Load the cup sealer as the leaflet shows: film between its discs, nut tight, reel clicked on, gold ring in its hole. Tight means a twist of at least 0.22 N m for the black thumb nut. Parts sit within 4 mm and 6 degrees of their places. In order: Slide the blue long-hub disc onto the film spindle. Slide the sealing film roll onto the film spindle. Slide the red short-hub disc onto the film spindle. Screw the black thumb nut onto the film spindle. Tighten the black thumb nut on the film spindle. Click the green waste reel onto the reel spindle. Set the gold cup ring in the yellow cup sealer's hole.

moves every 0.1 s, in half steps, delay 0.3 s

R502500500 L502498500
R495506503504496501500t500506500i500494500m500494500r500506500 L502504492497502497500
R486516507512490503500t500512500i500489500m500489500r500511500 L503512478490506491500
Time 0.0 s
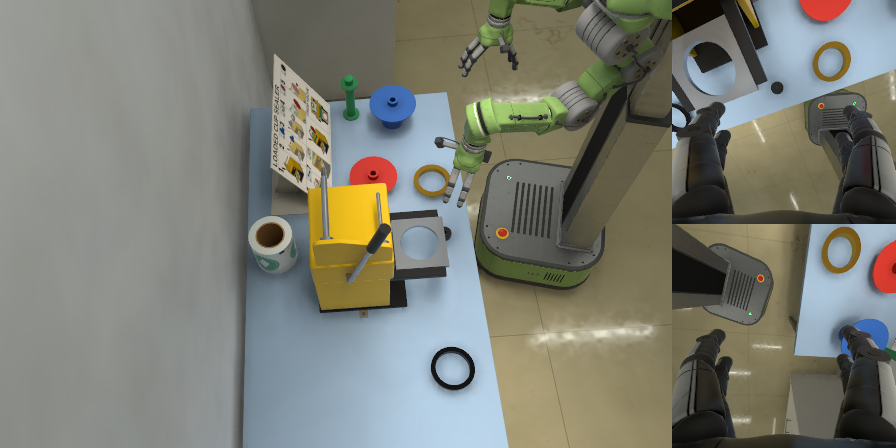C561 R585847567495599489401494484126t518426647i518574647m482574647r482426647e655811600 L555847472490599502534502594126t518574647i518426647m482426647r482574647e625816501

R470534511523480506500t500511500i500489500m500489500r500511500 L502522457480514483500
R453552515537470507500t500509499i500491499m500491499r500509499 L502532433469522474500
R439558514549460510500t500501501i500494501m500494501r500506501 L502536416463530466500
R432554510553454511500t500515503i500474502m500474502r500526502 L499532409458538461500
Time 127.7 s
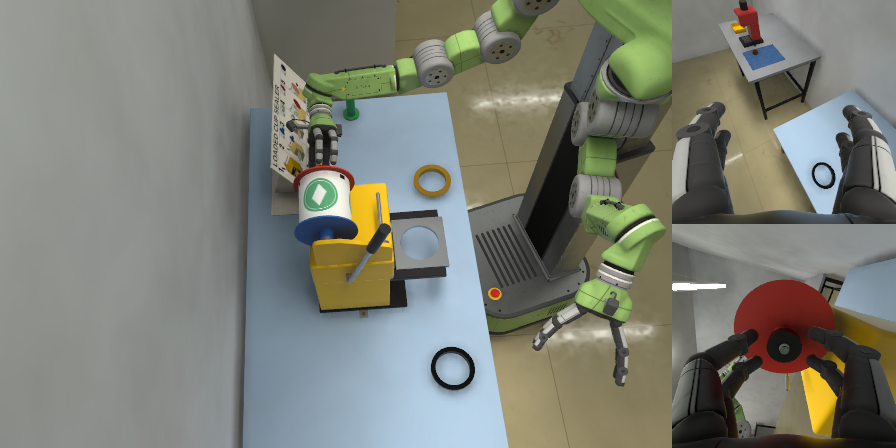C561 R468821471504501400473596499059t518462646i518537646m482537646r482463646e542813541 L588786333463559428411500546126t518574647i518426647m482426647r482574647e621806429

R532538588507520520500
R538546590508524525500
R540550588508526525500
R540554588508528525500
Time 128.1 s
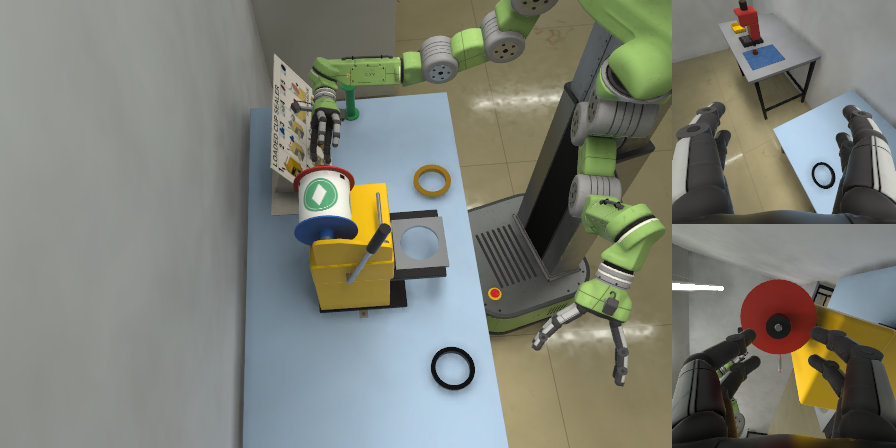C561 R471827489493504400464593506060t518462646i518537646m482537646r482463646e553820548 L588786333463559428411500546126t518574647i518426647m482426647r482574647e621806429

R540554588508528527500
R540554588510528527500
R540554588510528525500
R540554588508528525500
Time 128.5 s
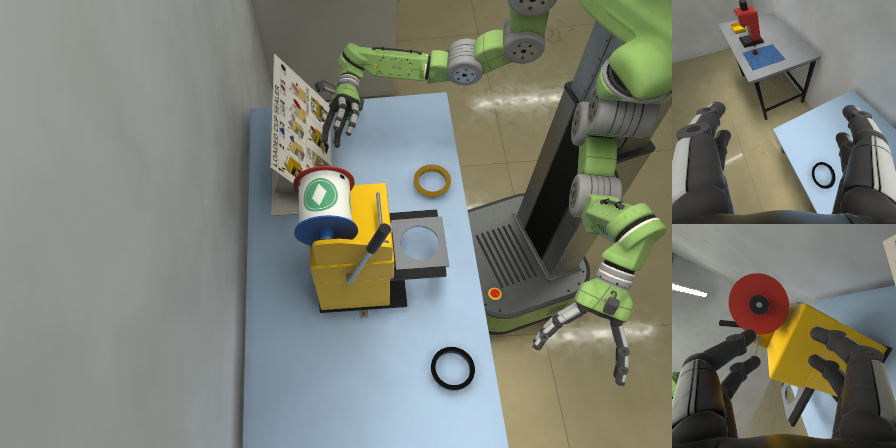C561 R479839509471507405450584522060t518462646i518537646m482538646r482463646e572828551 L588786333463559428411500546126t518574647i518426647m482426647r482574647e621806429

R540554588510528525500
R540554588515530524500
R538552588517532523500
R538552588522536520500
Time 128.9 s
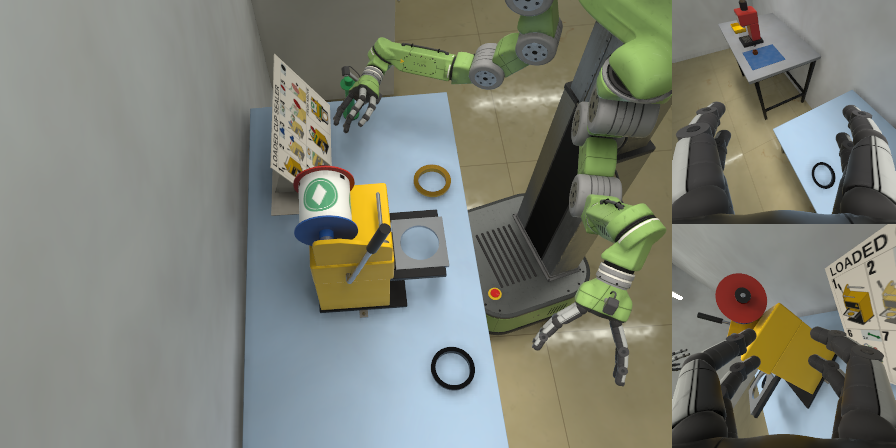C561 R486849526452507412442573537060t518462646i518537646m482538646r482463646e587832550 L588786333463559428411500546126t518574647i518426647m482426647r482574647e621806429

R540550588529538515500
R541548586532540514500
R539550586532540514500
R538552588532540512500
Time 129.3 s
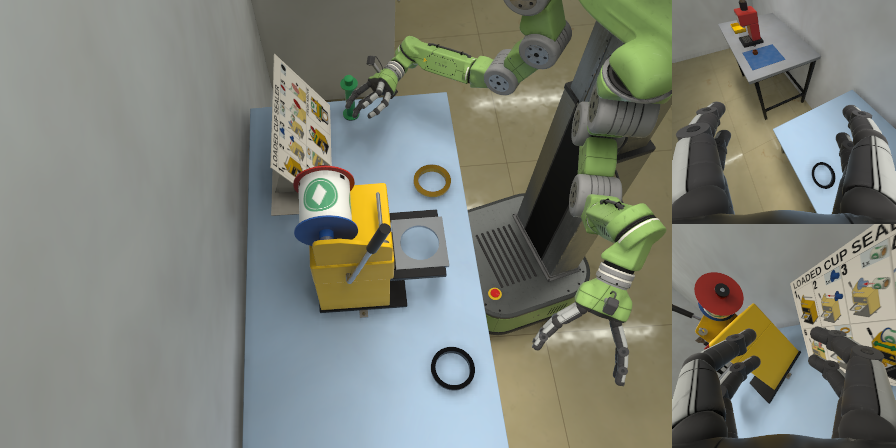C561 R494860546431510428444556561060t518462646i518538646m482538646r482462646e597834545 L588786333463559428411500546126t518574647i518426647m482426647r482574647e621806429

R534552587533540510500
R525556584536538505500
R515560580537534499500
R505562571535528492500
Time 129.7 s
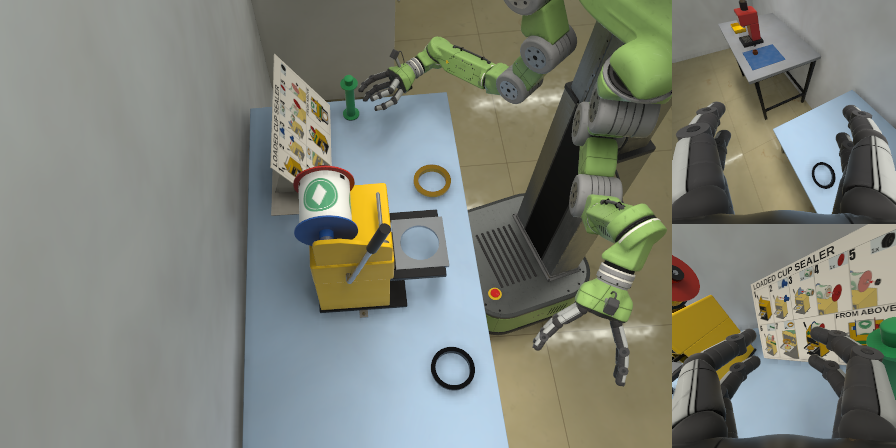C561 R501871565412516455462533586060t518462646i518538646m482538646r482462646e602835537 L588786333463559428411500546126t518574647i518426647m482426647r482574647e621806429

R495560561532522485500
R493546546524516487500
R495530528515510491500
R497514514508506494500
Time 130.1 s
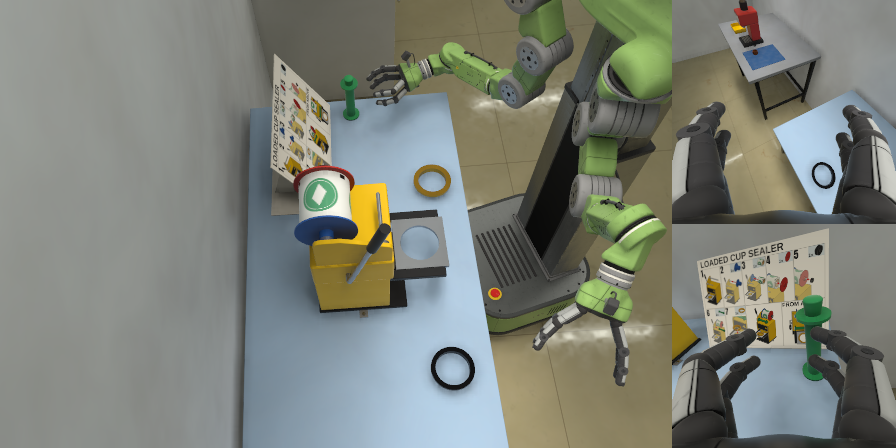C561 R503886584405528483484507598060t518462646i518538646m482538646r482462646e602836537 L588786333463559428411500546126t518574647i518426647m482426647r482574647e621806429

R499504504
hold
hold
hold
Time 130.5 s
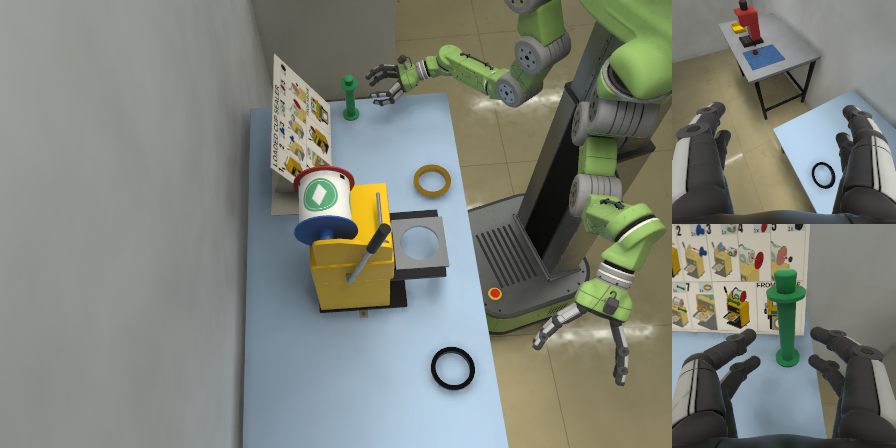C561 R502890587406533489489501599060t518462646i518538646m482538646r482462646e601836538 L588786333463559428411500546126t518574647i518426647m482426647r482574647e621806429

hold
R489504502t500505500i500495500m500495500r500505500
R477508501502500500500
R461512501t500505500i500495500
R449516500t500505500i500495500m500496500r500504500
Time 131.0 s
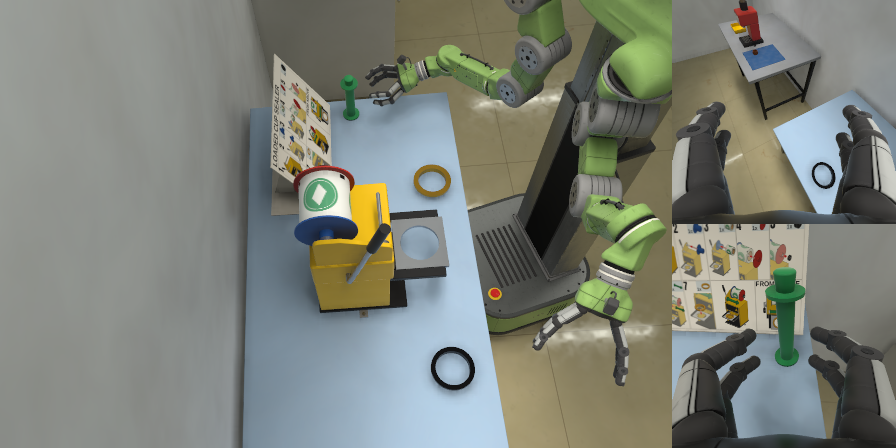C561 R502890587406533489489501599060t518462646i518537646m482538646r482462646e601837538 L588786333463559428411500546126t518574647i518426647m482426647r482574647e621806429

R447516497t500505500i500496500m500496500r500504500
R453516497t500506499i500490498m500490499r500510499
R466512498t500501500i500498500m500499500r500501500
R476508498t500506499i500491499m500492499r500508499
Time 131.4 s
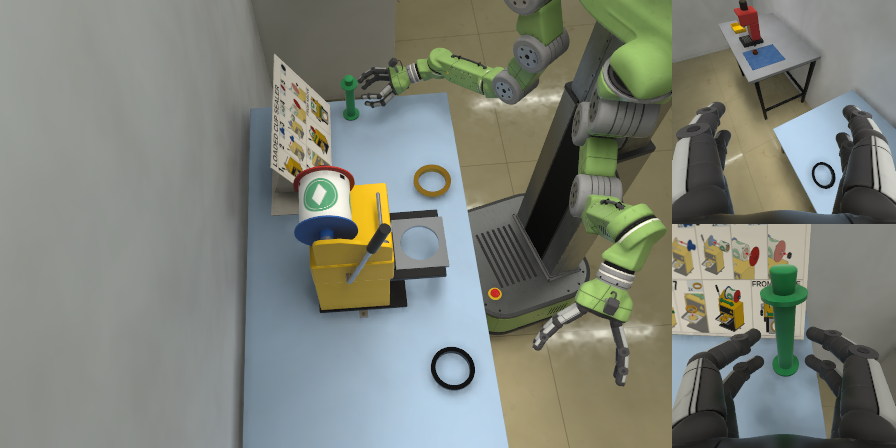C561 R493893587406533489489500599047t518469646i518531646m482532646r482468646e597838544 L588786333463559428411500546126t518574647i518426647m482426647r482574647e621806429

R486504499t500499501i500503501m500502501r500498501
R492502500
hold
hold
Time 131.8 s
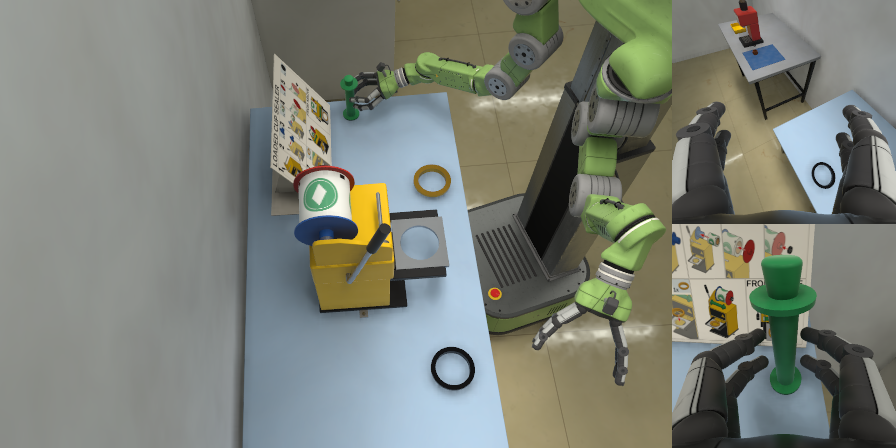C561 R485896586406533490489500599034t518474646i518524646m482525646r482475646e594838548 L588786333463559428411500546126t518574647i518426647m482426647r482574647e621806429

hold
Rt500503500i500497500m500497500r500503500
Rt500509500i500492500m500491500r500509500
Rt500512500i500488500m500488500r500512500
Rt500512500i500488500m500488500r500512500
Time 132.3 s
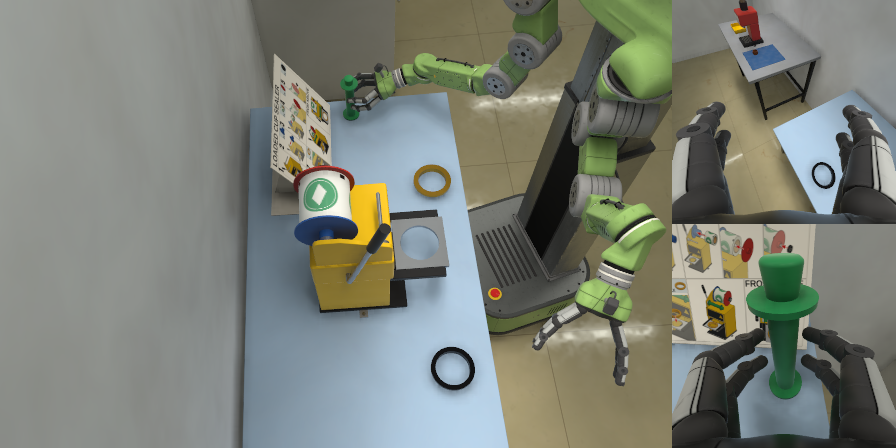C561 R484896586406533490489500599041t518472647i518529646m482528647r482472647e594838548 L588786333463559428411500546126t518574647i518426647m482426647r482574647e621806429

Rt500503499i500496499m500496499r500504499
Rt500510495i500485494m500484493r500515494
Rt500519490i500473486m500473486r500526486
Rt500522489i500469484m500469484r500530484
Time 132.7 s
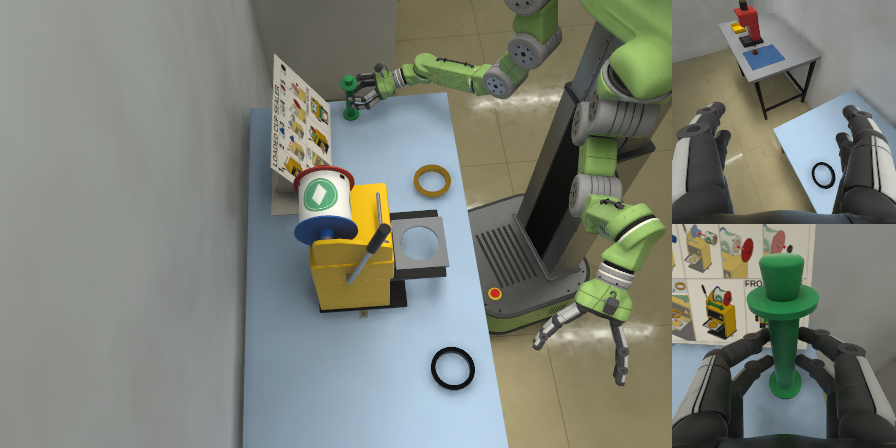C561 R485896586406533490489500599025t518480648i518521648m482521648r482480648e594838548 L588786333463559428411500546126t518574647i518426647m482426647r482574647e621806429

Ri500471485
Rr500529486
hold
hold
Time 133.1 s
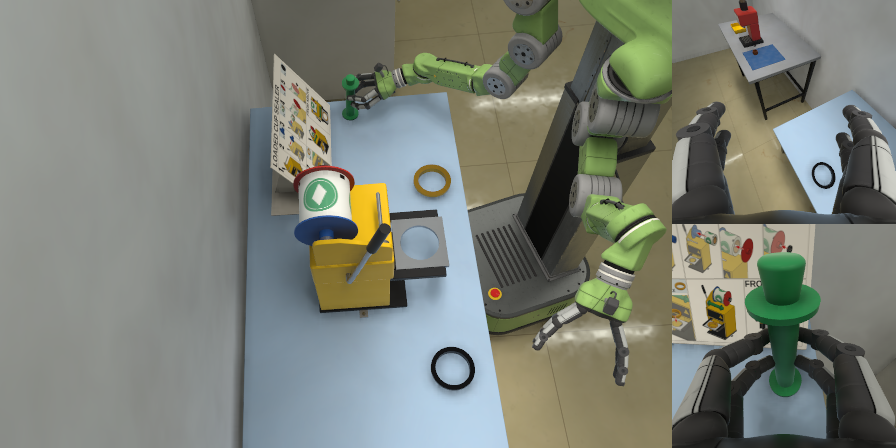C561 R485896586406533490489500599020t518482646i518519646m482519646r482482645e594838548 L588786333463559428411500546126t518574647i518426647m482426647r482574647e621806429

R500492500
R500480500
R500460500501500502500
R500450498503498503500
R498448491511492507500
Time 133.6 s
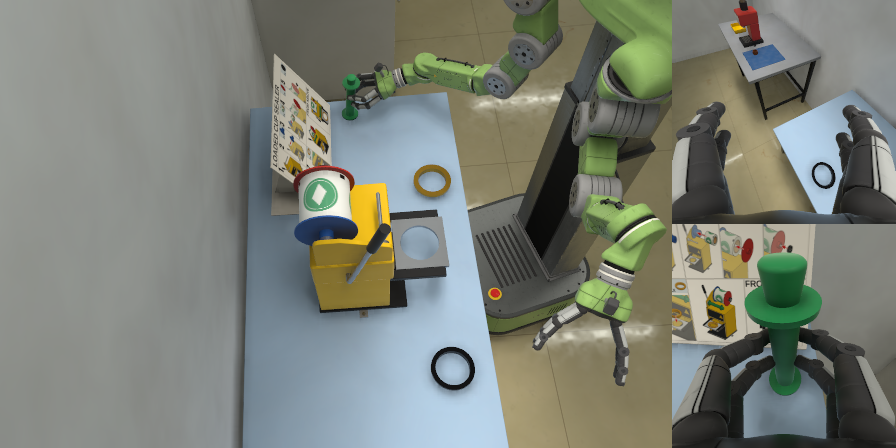C561 R484894586406533490489500599020t518483645i518519645m482519646r482482645e594838547 L588786333463559428411500546126t518574647i518426647m482426647r482574647e621806429

R497454485520488511500
R496464481525482514500
R493470478529478515500
R493474478533478518500
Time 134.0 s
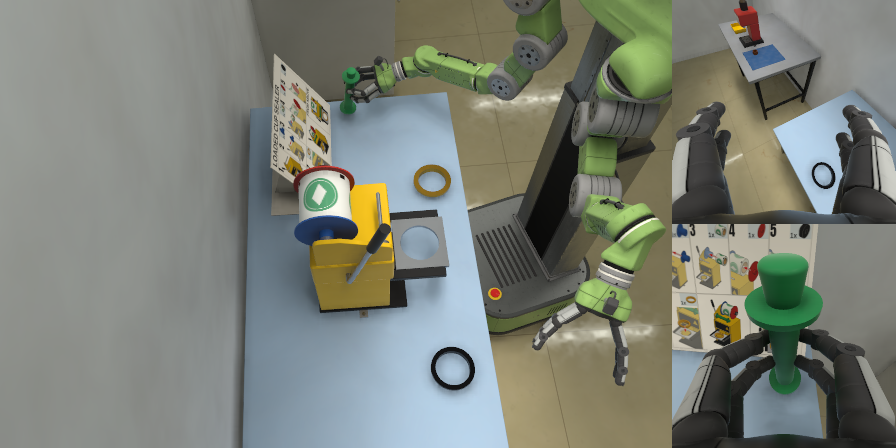C561 R484885585406531488485493599020t518483645i518519645m482519646r482482645e597837545 L588786333463559428411500546126t518574647i518426647m482426647r482574647e621806429

R493476478533478518500
R494476476533478518500
R494474474533478516500
R494474476533478516500
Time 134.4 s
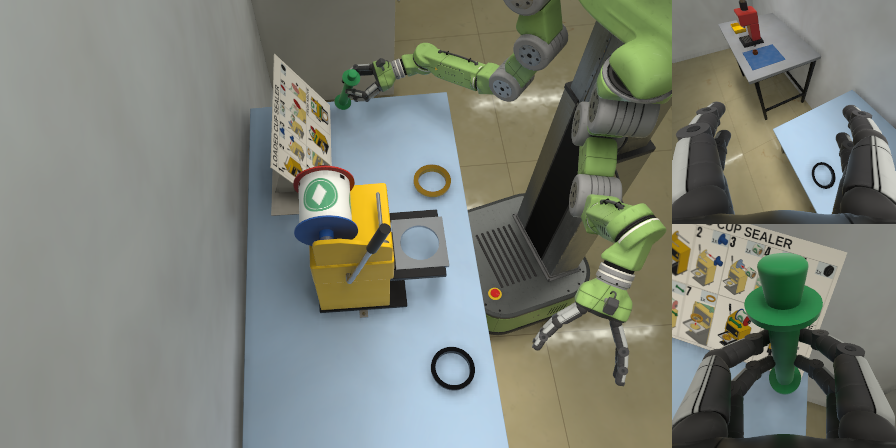C561 R483878579405523480473468591020t518483645i518519645m482518646r482482645e597838545 L588786333463559428411500546126t518574647i518426647m482426647r482574647e621806429

R494474476531476518500
R494474476531476518500
R491474477533478516500
R491474477533478516500
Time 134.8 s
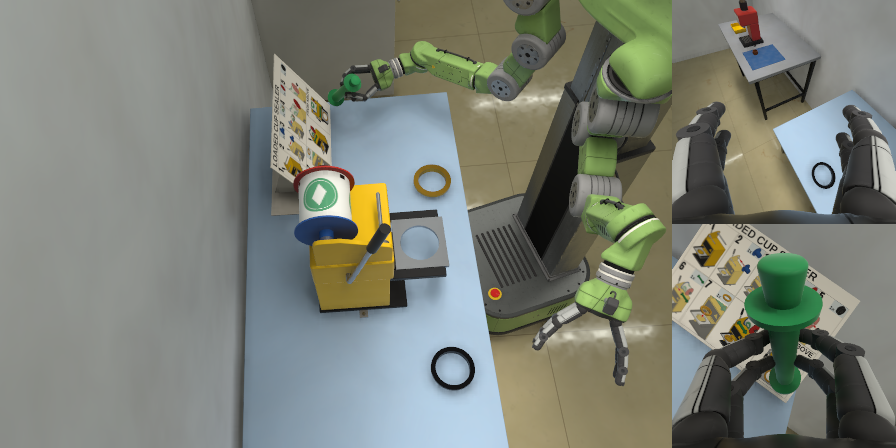C561 R481872573407517467464441572020t518483645i518519645m482518646r482482645e595838546 L588786333463559428411500546126t518574647i518426647m482426647r482574647e621806429

R494474476533478516500
R494474476533478518500
R494474476533476518500t500519492i500472487
R494474476531476516500
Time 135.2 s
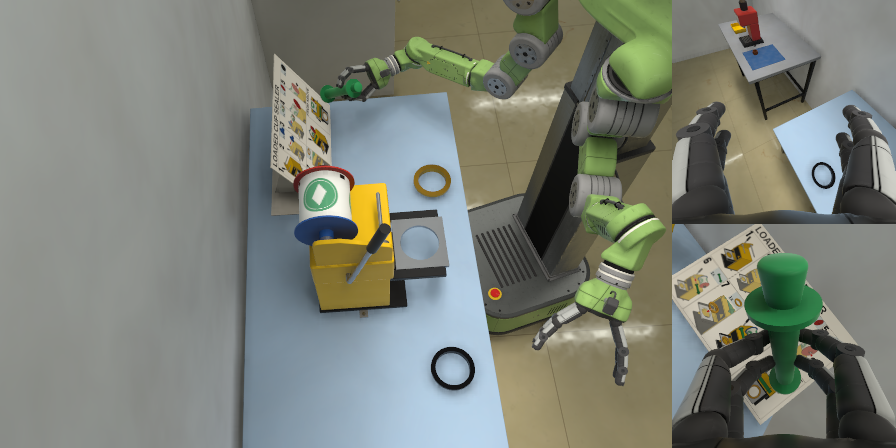C561 R479867567411515456463421548020t518483645i518519645m482518646r482482645e593838548 L588786333463559428411500546126t518574647i518426647m482426647r482574647e621806429

R494472476531478516500
R494472476533478516500
R494472476533478516500
R492472475531478516500
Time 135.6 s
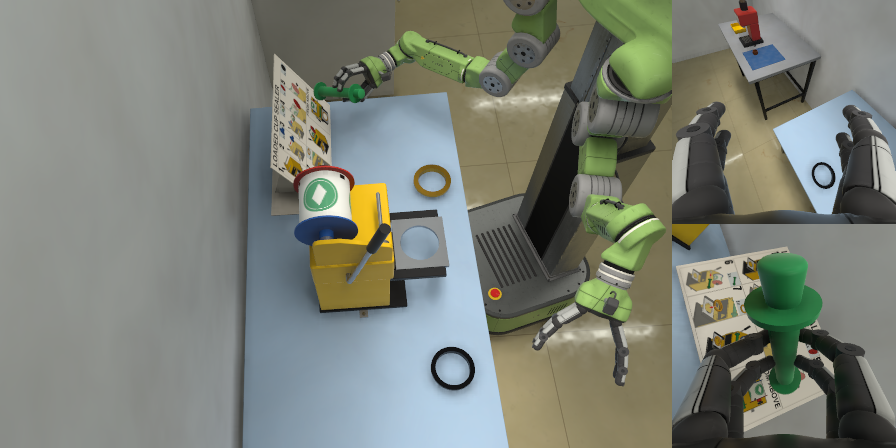C561 R477862562417516446467409524020t518483645i518518645m482518646r482482645e590838550 L588786333463559428411500546126t518574647i518426647m482426647r482574647e621806429

R492472475533478518500
R494472476533478518500
R494472476533478516500
R494472476533476516500
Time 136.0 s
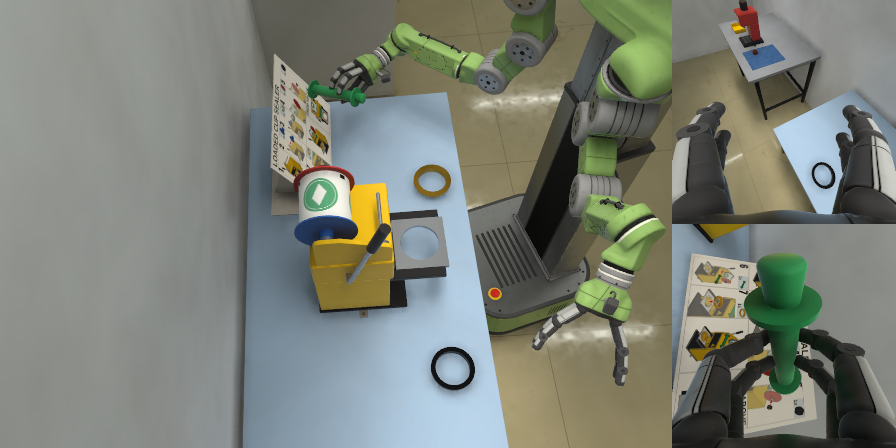C561 R475855555425521437480402492020t518483646i518518645m482518646r482482646e586837552 L588786333463559428411500546126t518574647i518426647m482426647r482574647e621806429

R494472476533476516500
R492472473531478516500
R492470473531478516500
R494472474533478516500
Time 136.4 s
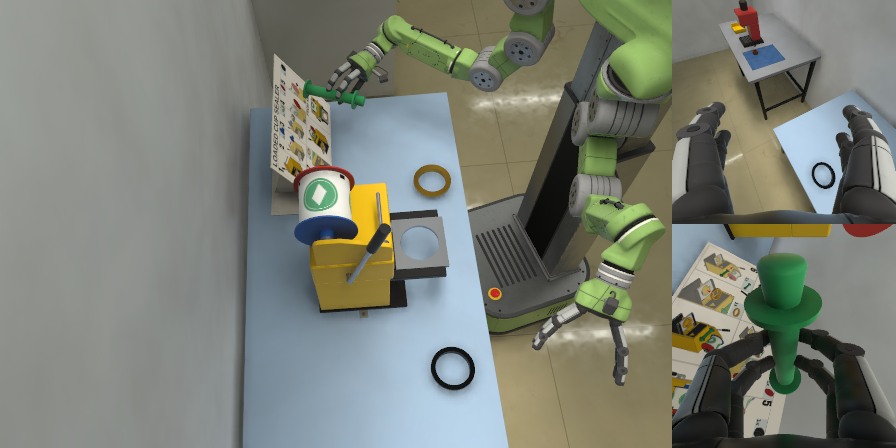C561 R474851550433528431494405468020t518483646i518518645m482518646r482482646e582836554 L588786333463559428411500546126t518574647i518426647m482426647r482574647e621806429

R494472476533478518500
R494470474533478518500
R494470474533478516500
R494470474533478516500
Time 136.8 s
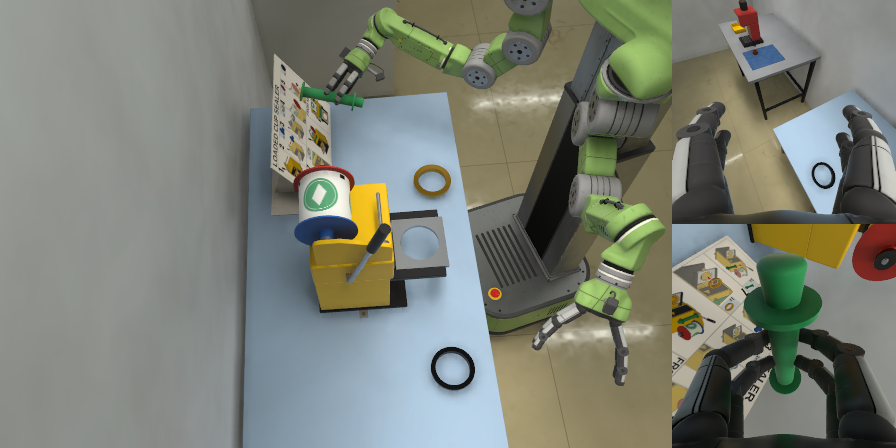C561 R472845544440537429512416446020t518483646i518518645m482518646r482482646e577834555 L588786333463559428411500546126t518574647i518426647m482426647r482574647e621806429

R494474476529480515500
R497484485518488509500
R501492496
R502496500500498500500
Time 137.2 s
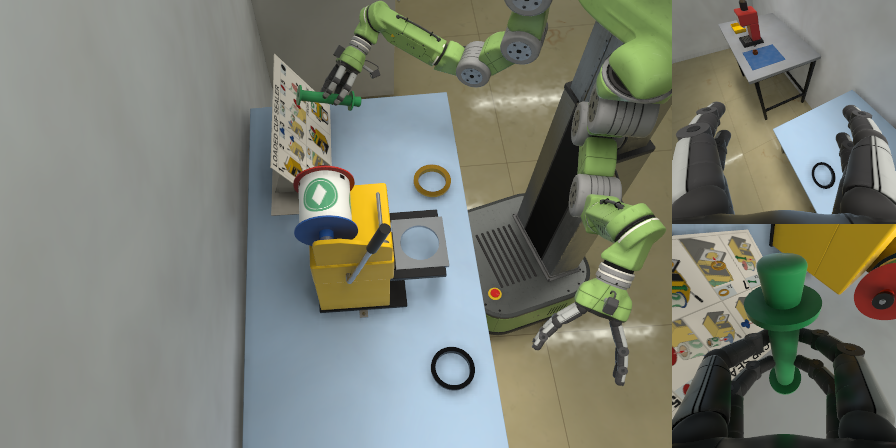C561 R470839537447548430534437430020t518483646i518518645m482518646r482482645e572832555 L588786333463559428411500546126t518574647i518426647m482426647r482574647e621806429

hold
hold
R498488489513492507500
R495476478527482515500
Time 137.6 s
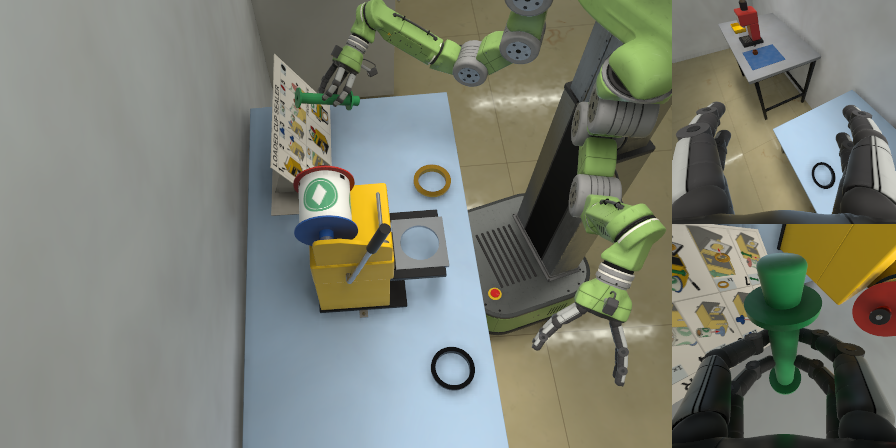C561 R470838537448550430537439429020t518483646i518518645m482518646r482482645e571831555 L588786333463559428411500546126t518574647i518426647m482426647r482574647e621806429

R496470472533478518500
R501468469533476518500
R509464465531476518500
R514460460531476518500
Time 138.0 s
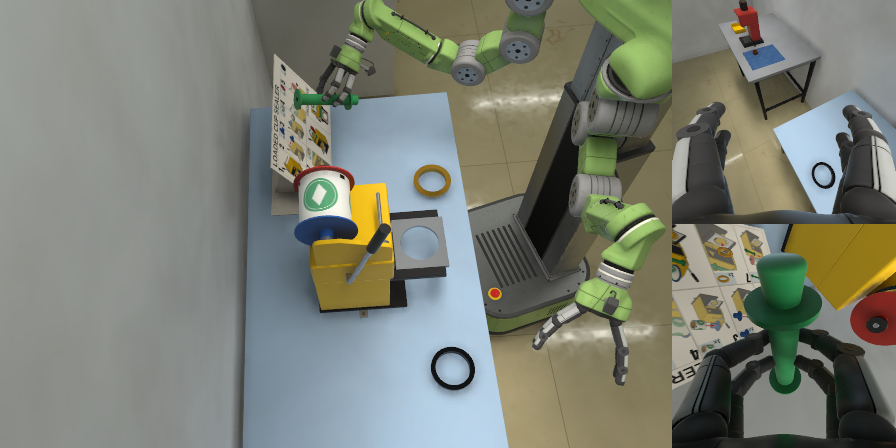C561 R469835534451555433547452426020t518483646i518518645m482518646r482482645e568830554 L588786333463559428411500546126t518574647i518426647m482426647r482574647e621806429

R521460458529476517500
R523458456529474517500
R524458454529474517500
R524458454529474517500
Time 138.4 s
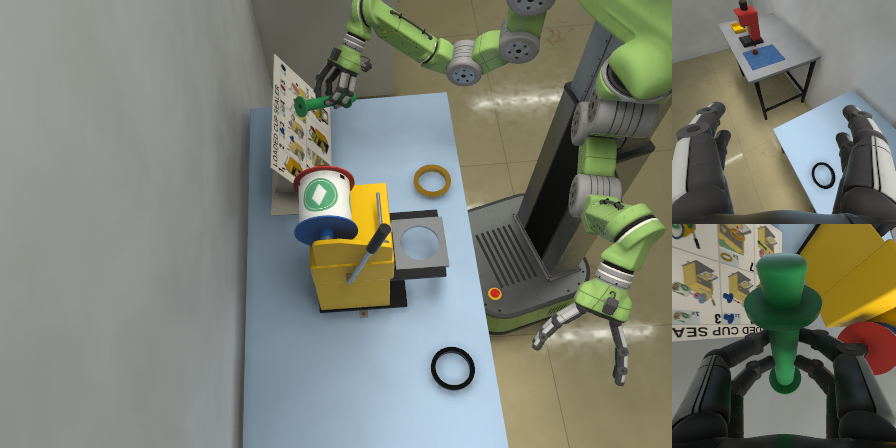C561 R472827524454565439567481429020t518483646i518518645m482518646r482482645e565828551 L588786333463559428411500546126t518574647i518426647m482426647r482574647e621806429

R525458455529472517500
R525458455528472519500
R525458455528474519500
R525458455529474517500
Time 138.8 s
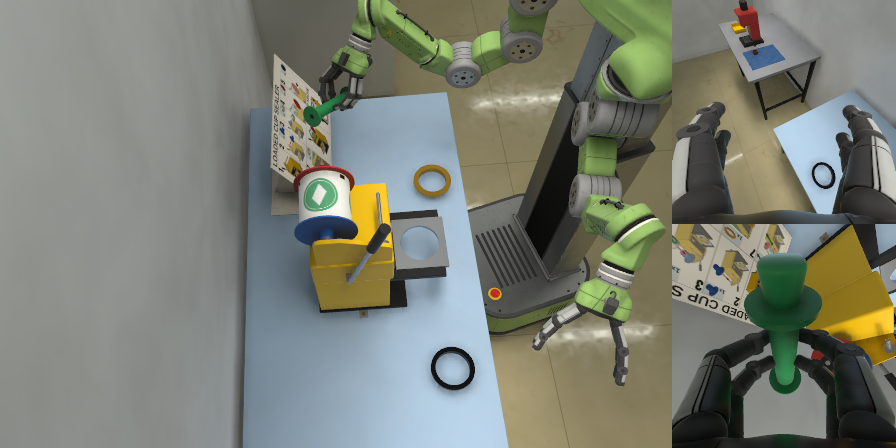C561 R476820516456571445580502440020t518483646i518518645m482518646r482482645e562824547 L588786333463559428411500546126t518574647i518426647m482426647r482574647e621806429

R525456455529474517500
R525458455527474517500
R525458455527474517500
R525458455528474519500
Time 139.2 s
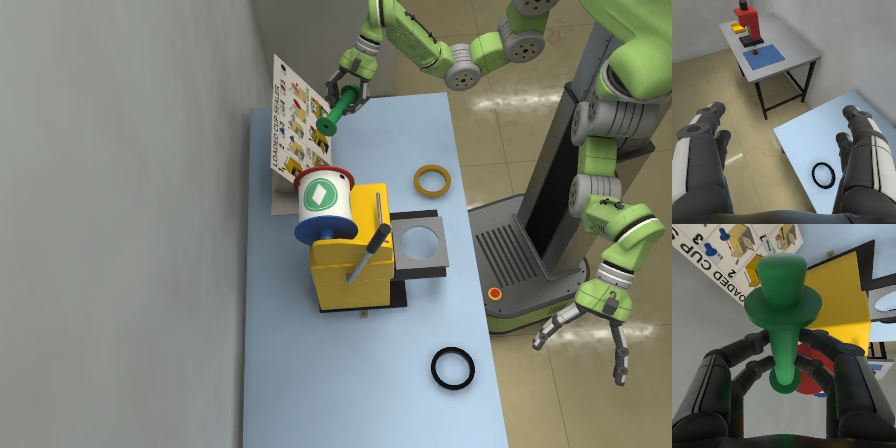C561 R482811506456576453588526460020t518483646i518518645m482518646r482482645e559820541 L588786333463559428411500546126t518574647i518426647m482426647r482574647e621806429

R525458455528474519500
R525458455529474517500
R525458455529474517500
R525458457527474517500
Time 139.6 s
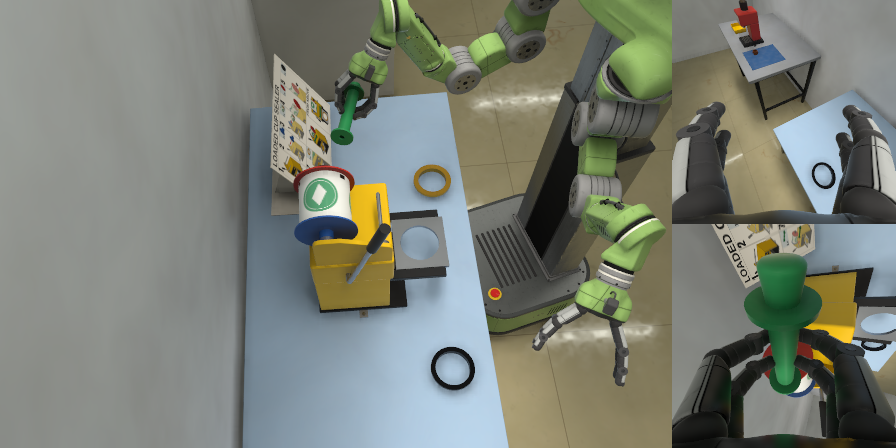C561 R487801494453580462588546489020t518483646i518518645m482518646r482482645e558814533 L588786333463559428411500546126t518574647i518426647m482426647r482574647e621806429

R525460457526474519500
R526468461524476518500
R524492471517482514500
R520522484506490510500
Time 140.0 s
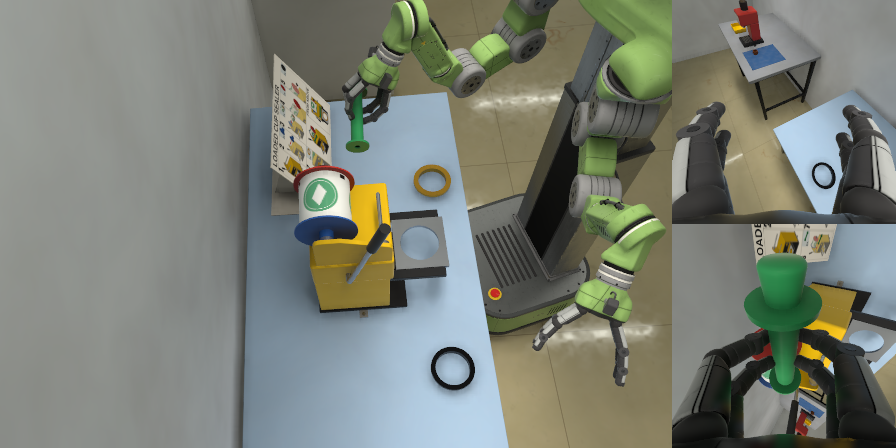C561 R492793485450581468582556513020t518483646i518518645m482518646r482482645e560807525 L588786333463559428411500546126t518574647i518426647m482426647r482574647e621806429

R516558500493498504500
R513588514484504500500
R513604522480508499500
R513604522478510499500
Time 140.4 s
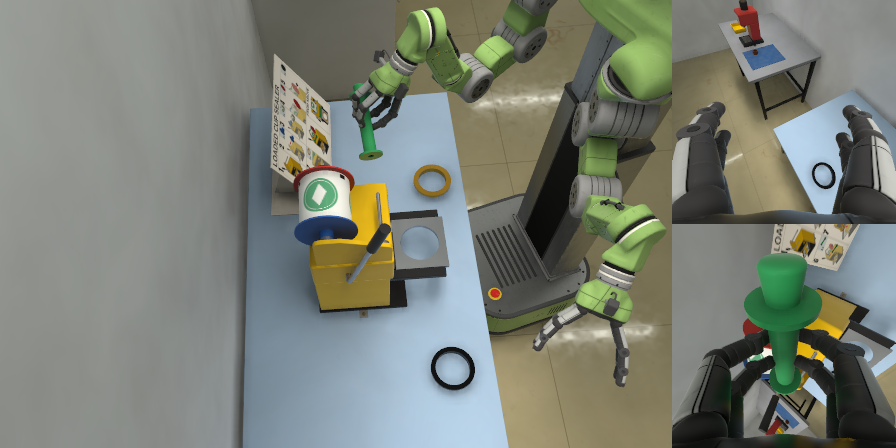C561 R497797480445578469574562527020t518483646i518518645m482518646r482482645e563814522 L588786332463559428411500546126t518574647i518426647m482426647r482574647e621806429

R514602520478510499500
R513594514480510499500
R510570500484508498500
R509546490490504500500
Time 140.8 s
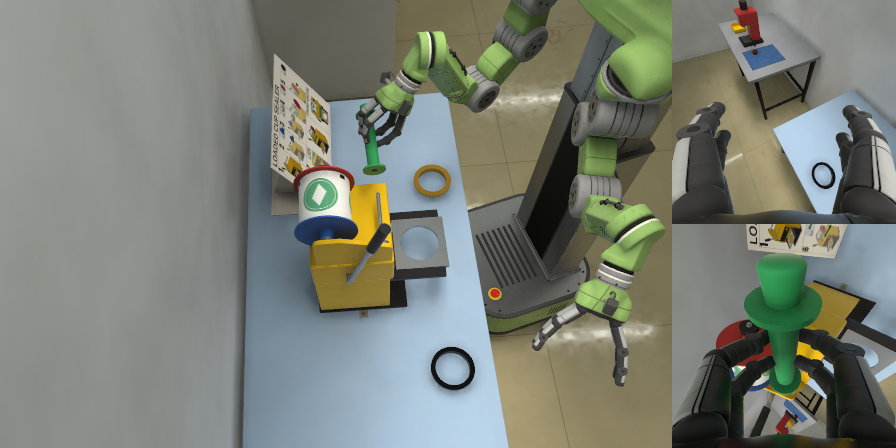C561 R499817483444574462575564513020t518483646i518518645m482518646r482482645e576833534 L588786333463559428411500546126t518574647i518426647m482426647r482574647e621806429

R506524485
R504506484498500500500
hold
R502498499
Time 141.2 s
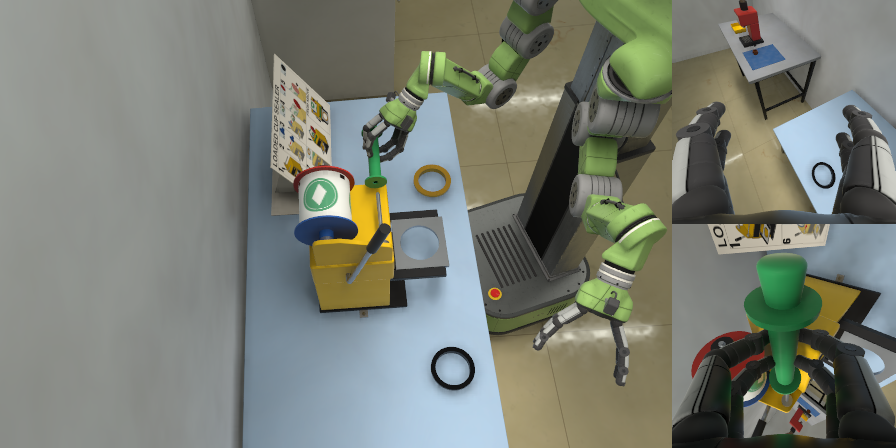C561 R500831482442570458576565503020t518483646i518518645m482518646r482482645e585838540 L588786333463559428411500546126t518574647i518426647m482426647r482574647e621806429

hold
hold
hold
R500498498
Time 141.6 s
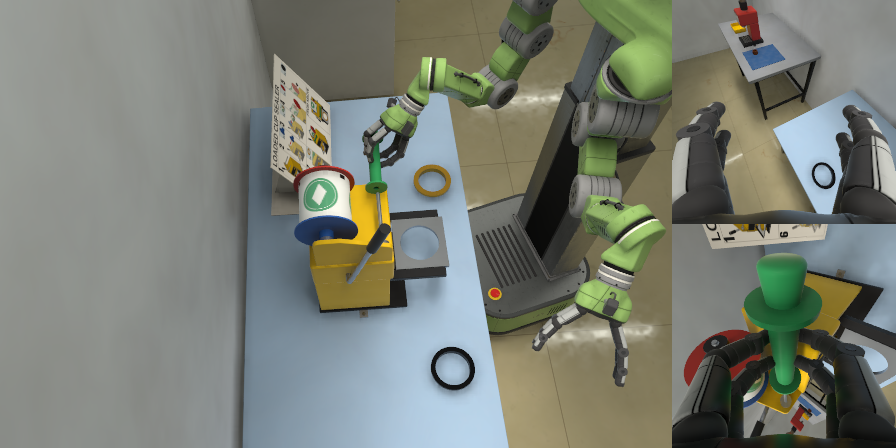C561 R501831480443570457576565503020t518483646i518518645m482518646r482482645e585838539 L588786333463559428411500546126t518574647i518426647m482426647r482574647e621806429

R501496494498498500500
R502496490i501472487m501470485r501528486
R502496490496498501500
R502498492
R502498492498498500500
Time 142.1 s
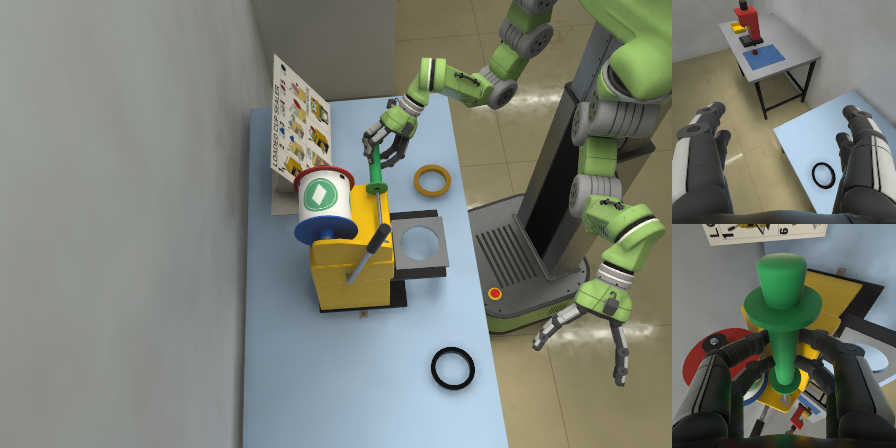C561 R500831478443570456576564503020t518483646i518518645m482518646r482482645e584837538 L588786333463559428411500546126t518574647i518426647m482426647r482574647e621806429

R502498492
R502498492
R502498490
R502498490
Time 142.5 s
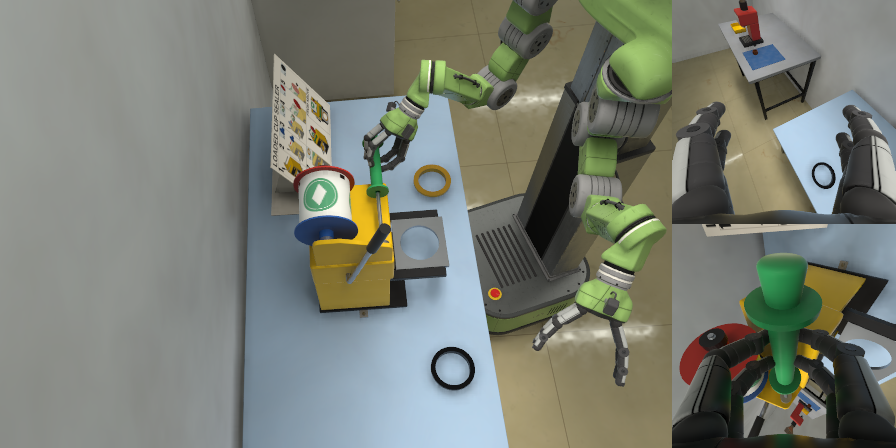C561 R501831476444569454576564503020t518483646i518518645m482518646r482482645e584837538 L588786333463559428411500546126t518574647i518426647m482426647r482574647e621806429

R502498490
R502498492
R502498492
R504498491
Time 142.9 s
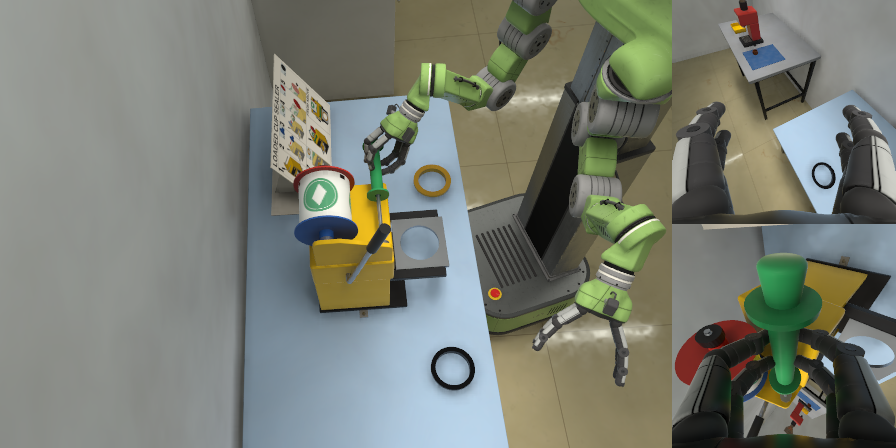C561 R501831473444569455576564503020t518483646i518518645m482518646r482482645e583837537 L588786333463559428411500546126t518574647i518426647m482426647r482574647e621806429

R503498495i501472487m501470485r501528486
Ri501472487m501470485r501528486
Ri501472487m501470485r501528486
R501498502i501472487m501470484r501528486
